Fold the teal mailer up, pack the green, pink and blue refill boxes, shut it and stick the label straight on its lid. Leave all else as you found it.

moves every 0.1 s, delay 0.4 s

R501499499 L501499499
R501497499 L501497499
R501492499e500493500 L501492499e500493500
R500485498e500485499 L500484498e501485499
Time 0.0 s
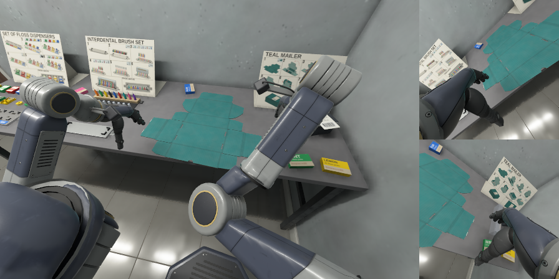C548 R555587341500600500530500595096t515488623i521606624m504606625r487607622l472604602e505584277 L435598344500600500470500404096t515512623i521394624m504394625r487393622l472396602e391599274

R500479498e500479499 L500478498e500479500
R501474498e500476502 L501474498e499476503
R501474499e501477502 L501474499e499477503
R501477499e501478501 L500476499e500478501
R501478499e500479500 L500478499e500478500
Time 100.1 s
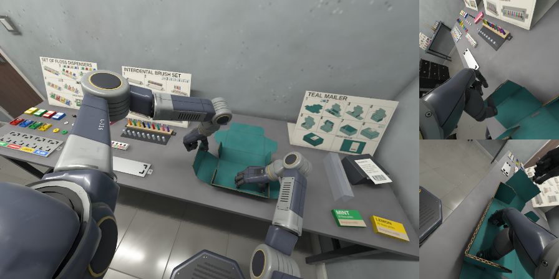C548 R543663325499600502403499524080t515498624i521593625m504593624r488594622l473593608e540629255 L487635355508598482593486466021t517477607i516426609m506457569r490459559l478460553e440554331

L503494499e505493499
Le502499500
hold
hold
Le495512502
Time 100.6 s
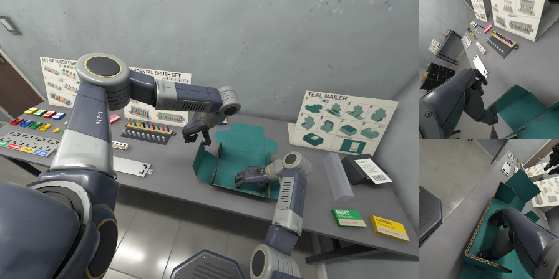C548 R543663325499600502403499524080t515498624i521594625m504593624r488594622l473593608e540629255 L488622355499599486594496466036t515488612i515418613m506456574r490460566l479460559e445545330

Le492526504
Le492531504
Le493529502
Le495527501
hold
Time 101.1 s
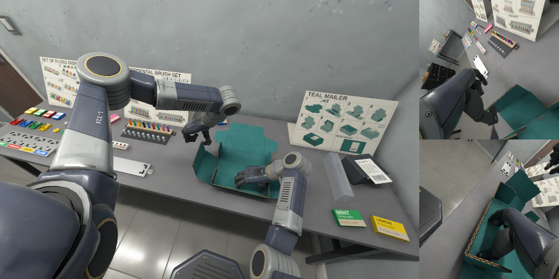C548 R543663325499600502403499524080t515498624i521594625m504593624r488594622l473593608e540629255 L488622355499599486594496466036t515488612i515418613m506456574r490460566l479460559e445546331

hold
hold
hold
hold
Lt501503504i500496505m499500507r500501502
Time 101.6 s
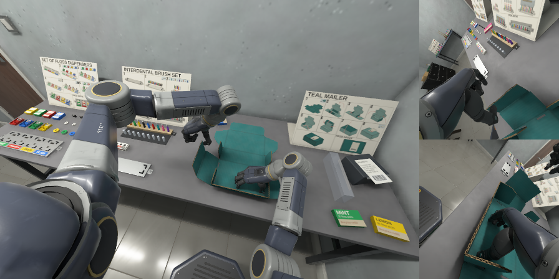C548 R543663325499600502403499524080t515498624i521593625m505593624r488594622l473593608e540630255 L488622355499599486594496466036t515488612i515418613m506456574r490460566l479460559e441560332

Lt504510510i502487511m498492528r500501519l501503508
Lt500518511i503483511m498466546r498487543l500498530
Lt496519507i505483506m498442542r497449552l496471547
Lt500513502i505492502m499447523r496435536l492442537
Lt500505500i503495500m501472505r500454513l491439513
Lt501503499m500488499r501479499l496462495
Lm500495499r501490498l500487495
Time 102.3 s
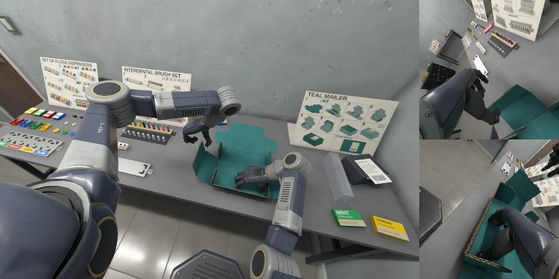C548 R543663325499600502403499524080t515498624i521593625m504593624r488594622l473593608e540629255 L488622355499599486594496466057t517498621i516405623m505449603r490461587l480464570e441560332

L502500502500504500500t499495501i500508501m500505500r500502499l502510504
L506499505501517499500t500486501i500516501m500512500r500510499e501480499
L509499507502529498500t500483501e496464496
L510498508502533498500t500487500i500511500m500511500r500511500l500510501e491473495
L510498508502534497500t500488500i500512500m500512500r500513500l500513501e486487495
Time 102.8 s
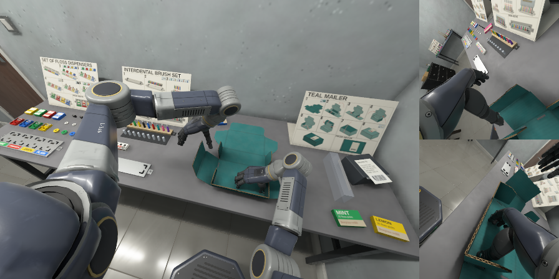C548 R543663325499600502403499524080t515498624i521593625m504593624r488594622l473593608e540629255 L488622355499599486594496466096t515512623i521395624m504395625r488397622l472400604e441560332

L510499509502534497500t500486500i500512500m500512500r500513500l500512500e480491494
L509499509502534497500t500487500i500511500m500512500r500512500l500504500e478500494
L510499509502533497500i500505500m500507500r500505500l500502500
L510499509502533497500t500498500i500504500m500505500r500505500
L510499508502534497500t500501500i500501500m500501500e475500490
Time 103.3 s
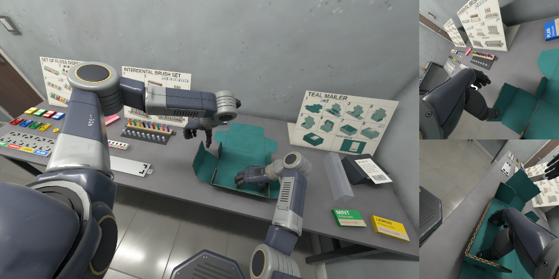C548 R543663325499600502403499524080t515498624i521594625m504593624r488594622l473593608e540629255 L492621359496599490566495425065t515493624i521415626m504412626r488413622l473417609e438549330

L510500508502534497500t500493499i500506499m500503499e477502490
L510501508501533498500t500499500i500501500m500501500e479504491
L510502509501533498500t500492499i500504499m500503499e480505491
L510503509501534498500t500502500i500498500m500501500e483507492
L510503509500534498500i500498500m500501500
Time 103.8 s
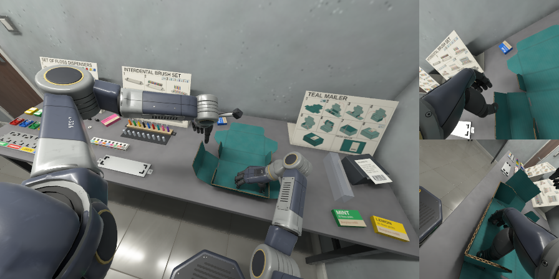C548 R543663325499600502403499524080t515498624i521593625m504593624r488594622l473593608e540629255 L497621364496600496506496400042t515482624i521426625m504424626r488425621l473423609e425548326

L510503509500533498500t500504501
L510504509500532498500
L510505508500532499500
L511506508501533499500
L511507508501534499500e514532507
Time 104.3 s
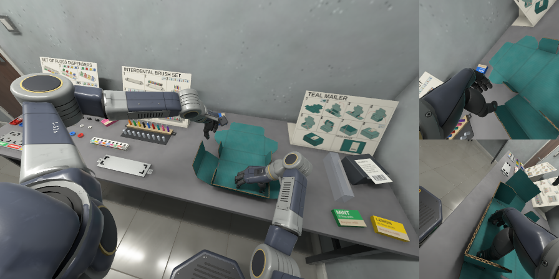C548 R543663325499600502403499524080t515498624i521593625m504593624r488594622l473593608e540629256 L502622368498600499444498417036t515478624i521428625m504426625r488425621l473423609e416552322

L511508508500534500500e523527510
L511509508500534501500e531522512
L511511507500534500500e537517513
L510519506501530500500e537513511
L509527505501524500500
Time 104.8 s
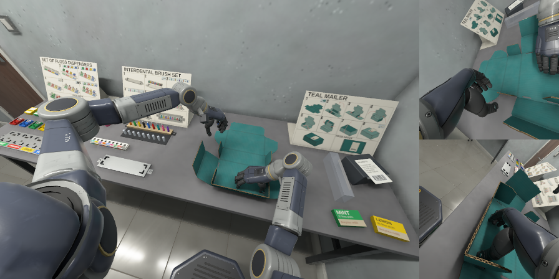C548 R543663325499600502403499524080t515498624i521593625m504593624r488594622l473593608e540629255 L508625373500600500406500465039t515480625i521427625m504426625r488425621l473423609e419567324

L506533503500514500500
L503534501
L500522500
L500507500
hold
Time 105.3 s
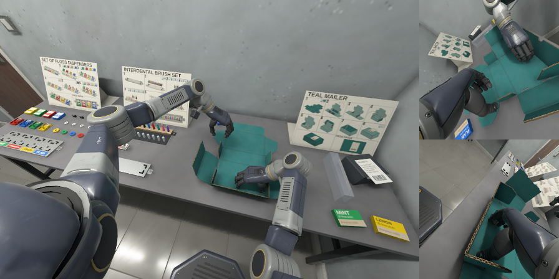C548 R543663325499600502403499524080t515498624i521593625m504593624r488594622l473593608e540629255 L513634376500600500402500522039t515480625i521427625m504426625r488425621l473423609e437576329

hold
hold
hold
Le502506499
L501500500e503514496
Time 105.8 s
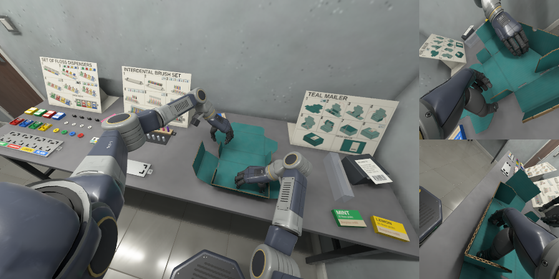C548 R543663325499600502403499524080t515498624i521593625m504593624r488594622l473593608e540629255 L514643377500600500403500526039t515480625i521427625m504426625r488425621l473423609e441581329

Le505519495
Le507519494
Le508518494
Le509517494
Le511517494
Le512516494
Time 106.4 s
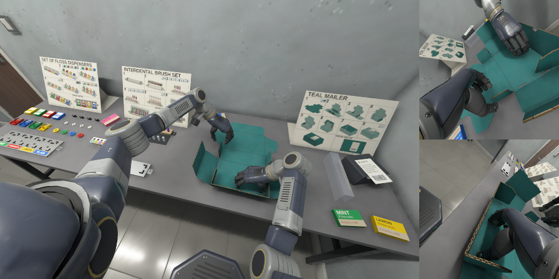C548 R543663325499600502403499524080t515498624i521593625m504593624r488594622l473593608e540629255 L514643377500600500403500526039t515480625i521427625m504426625r488425621l473423609e442586328

Le513514494
L501500500e514513494
Le515512494
Le515511494
Le516509494
